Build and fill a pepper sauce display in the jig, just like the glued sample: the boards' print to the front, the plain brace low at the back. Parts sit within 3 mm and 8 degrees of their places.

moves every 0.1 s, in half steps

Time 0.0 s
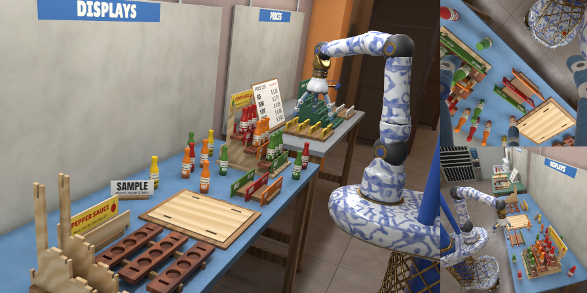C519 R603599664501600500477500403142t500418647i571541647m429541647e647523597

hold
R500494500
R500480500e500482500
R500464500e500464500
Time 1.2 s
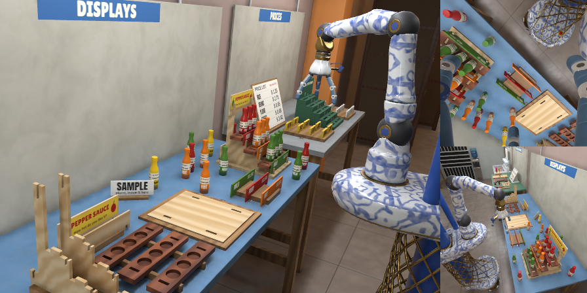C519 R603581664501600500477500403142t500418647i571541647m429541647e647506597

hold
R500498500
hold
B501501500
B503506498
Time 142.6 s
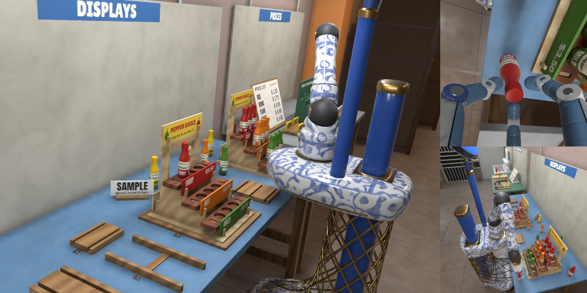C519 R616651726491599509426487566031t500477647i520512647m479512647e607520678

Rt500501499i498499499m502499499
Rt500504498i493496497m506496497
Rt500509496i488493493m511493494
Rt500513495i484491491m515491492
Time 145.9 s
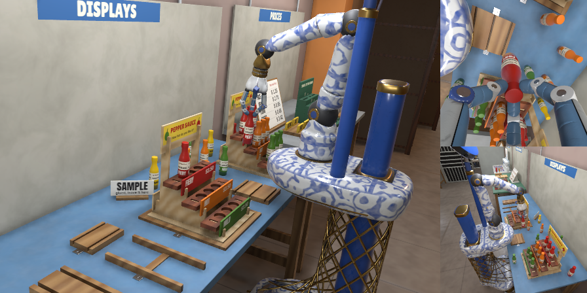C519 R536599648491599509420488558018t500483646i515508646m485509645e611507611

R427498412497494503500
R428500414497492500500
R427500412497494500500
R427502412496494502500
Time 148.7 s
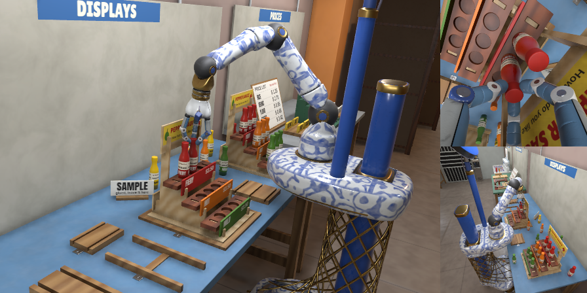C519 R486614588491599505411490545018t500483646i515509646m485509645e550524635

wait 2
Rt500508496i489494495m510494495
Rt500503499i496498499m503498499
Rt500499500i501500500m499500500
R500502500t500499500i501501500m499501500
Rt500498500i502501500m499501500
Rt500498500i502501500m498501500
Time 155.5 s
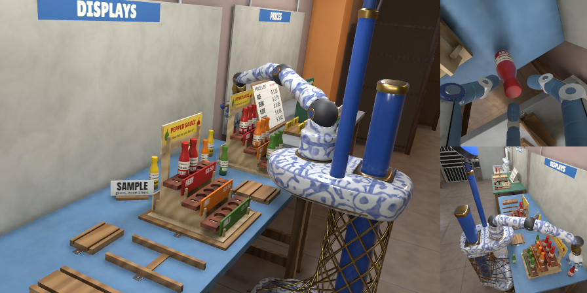C519 R529650787499597525495475597043t500471647i525514647m474514647e573568705

hold
R500500500
Rt500504500i496498500m503499500
Rt500509500i491495500m508496500
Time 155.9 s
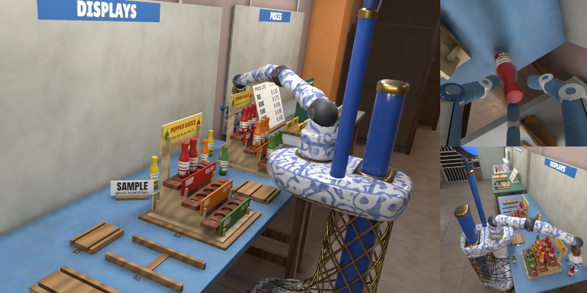C519 R529651787499597526495474596042t500471647i525514647m475514647e573569705

Rt500513500i488493500m511494500
Rt500512499i494497499m511494499
Rt500506500i494496499m505497500
Rt500503499i495497498m503498499
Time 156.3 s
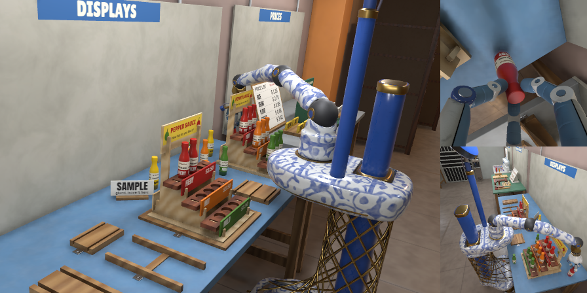C519 R529651787499597526495474596022t500482648i516510648m483510648e573569705

Rt500507496i488493494m509494495
Rt500510495i486491493m513492493
Rt500510495i486492493
hold
Rt500510495i486492492m513493493
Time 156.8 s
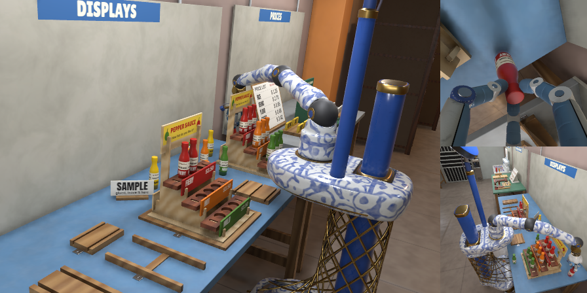C519 R529651787499597526495474597019t500483647i515508647m484509647e573569705

hold
Rt500511495m514493493
R500494500
R500474497i485491492m514493492
R497450495t500512495m515492492
R486428479500498500500t500512494i485491491
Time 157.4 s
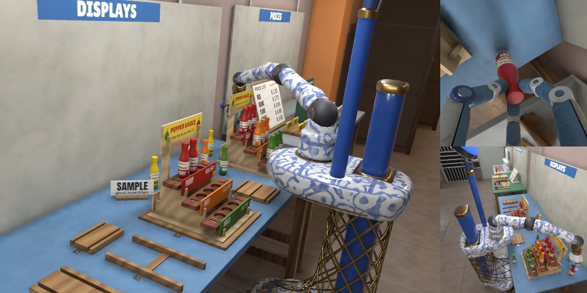C519 R529647787499597526495474596019t500483647i515508647m484509646e573566704

R476414460498494499500t500513494i484491491m515492492e506436479
R464414440498492499500t500514493i483490490m516492491
R458422428498492499500
R454434417498490499500
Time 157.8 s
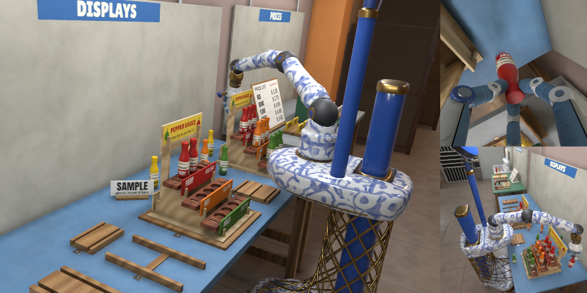C519 R522630776498597526490474596019t500483646i515508647m485509646e574551698

R456440411498490499500
R457446406496488499500
R460450403496488499500
R461454399496486499500
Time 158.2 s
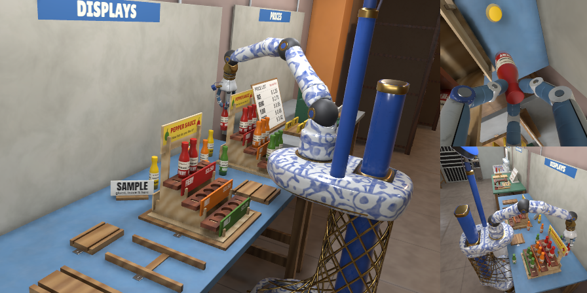C519 R513619757497597524482475595019t500483646i515508647m485509646e573537688

R465456397498486499500e508450455
R469460395497486500500
R475462395496486499500
R480466391496486499500
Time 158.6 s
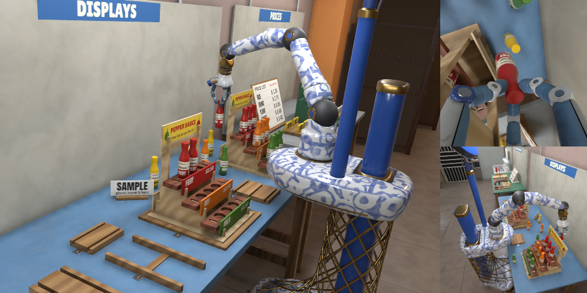C519 R506610736494597523472476593019t500483646i515508647m485509646e575526678

R487468389497484497500
R492470388498484499500
R498472388497482500500
R505476386496482499500
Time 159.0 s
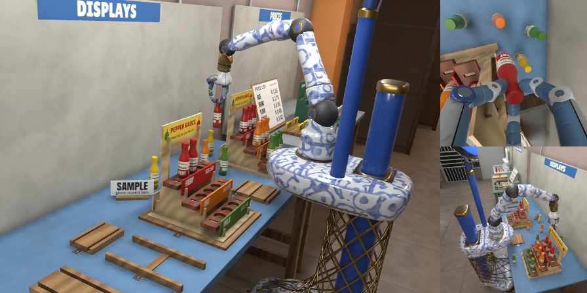C519 R505604713492597522462477589019t500483646i515508647m485509646e579517665

R509478387496482499500
R512478386497482500500
R515480389498482499500
R517482387498482499500
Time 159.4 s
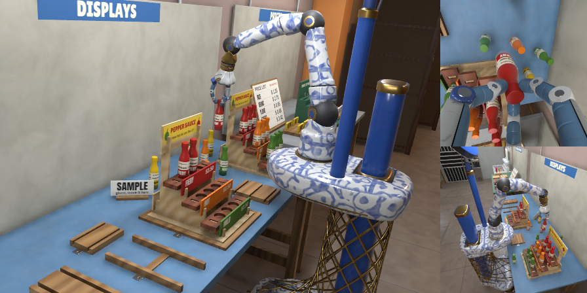C519 R507600689489597520451477584019t500483646i515508647m485509646e585510651

R518484386496480499500
R518486386496480499500
R515486386498480499500
R512488386498480499500
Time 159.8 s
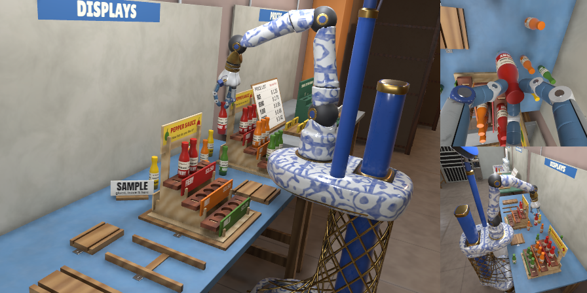C519 R511597666487597518440478576019t500483646i515508647m485509646e592506636

R509488384497480500500
R503488384497480500500
R495488385497478500500
R485490388498478499500
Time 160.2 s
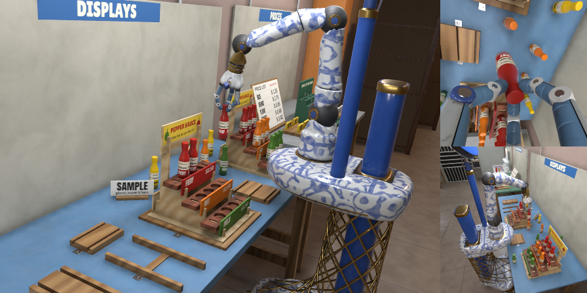C519 R511595643484597516429477567019t500483646i515508647m485509646e597505625

R475490387498478499500
R466492390497480497500
R459496392496480499500e437508559
R449502397497480500500e413518569
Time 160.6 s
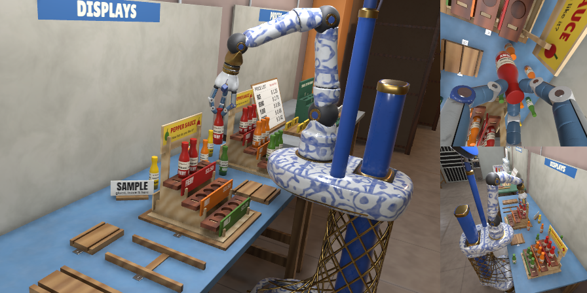C519 R505594620483598513420479556019t500483646i515508647m485509646e590506632

R444510403497480500500
R444528413497482500500
R450542431499486502500
R467546458499492502500i482491490m515491491
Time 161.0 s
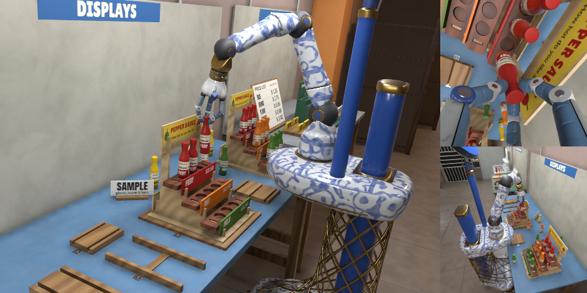C519 R494599602482598511413479546019t500483646i515508647m485509646e569513640

R484542482499496502500
R495526496
R500510500
hold
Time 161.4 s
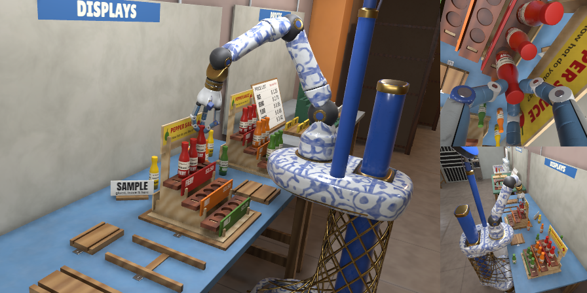C519 R492605599482598510413479544019t500483646i515508647m484509646e564515640

hold
R503508500497500503500
R503518500498500506500
R503522500
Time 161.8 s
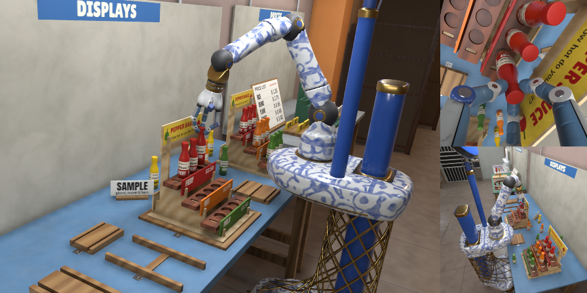C519 R492607599480598509413478545019t500483646i515508647m484509646e565515640

R501522498
R500520500
R499516502
R500516500
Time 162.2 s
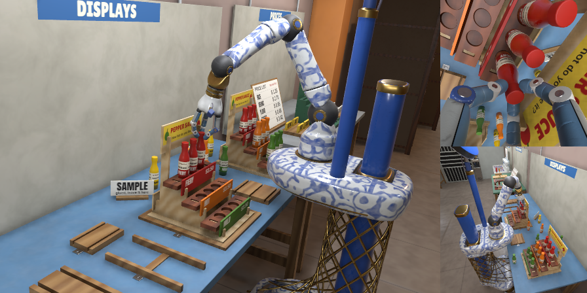C519 R492612599479597509413477544019t500483646i515508647m484509646e563516639

R501520498
hold
R502504501
hold
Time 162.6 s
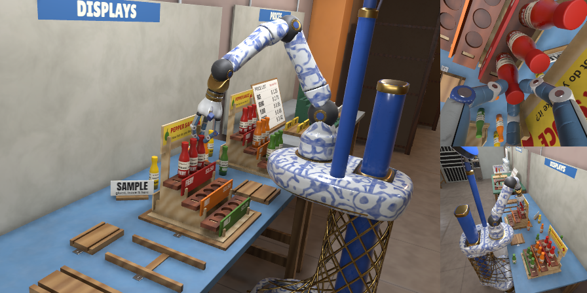C519 R492614599479597509413477544019t500483646i514509647m484509646e562517639

hold
Rt500510495i487492493m512493494
Rt500503498i495497498m504498498
Rt500499500i501500500m499500500
Rt500499500i501501500m499501500
Rt500498500i501501500m499501500
Rt500498500i501501500m498501500
Rt500495500i505503500m495503500
